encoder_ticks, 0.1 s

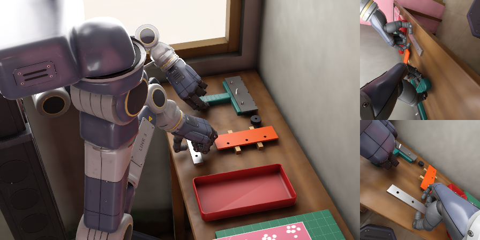R joints -37 -14 -15 121 -34 -86 60, 304 -45 807, 0 7 -100, 98 -19 -1, 21, tips 16 22 107, 16 74 108, 6 43 74, -10 40 65, -21 39 59. L joints -9 -11 10 117 39 -75 -111, 399 115 822, 65 2 -76, 10 99 11, 26, tips 16 -25 124, 24 -67 125, 7 -66 125, -10 -43 56, -22 -42 51. Torso joints 572. Base. Camera -40 -807 1638, 28 70 -66, 92 -40 -3
1624,1892,1874,3420,1663,1068,2729,21,16,22,107,16,74,108,6,43,74,-10,40,65,-21,39,59,1947,1922,2161,3377,2488,1190,781,26,16,-25,124,24,-67,125,7,-66,125,-10,-43,56,-22,-42,51,572,0,0,2048

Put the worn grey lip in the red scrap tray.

1615,1954,1850,3457,1645,953,2688,21,16,22,107,15,73,108,6,43,73,-10,40,66,-22,39,59,1947,1923,2161,3377,2487,1189,781,12,18,-59,111,21,-48,118,5,-51,119,-10,-43,56,-21,-41,51,572,0,0,2048
